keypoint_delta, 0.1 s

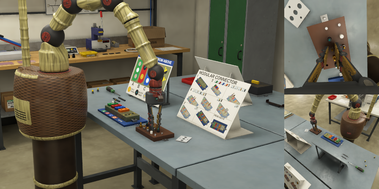R 66 680 1919, -1 100 0, -95 -1 -32, 21. Base. Camera 725, 0 26 97, 100 0 0

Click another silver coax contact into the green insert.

R499500500480499493520500507
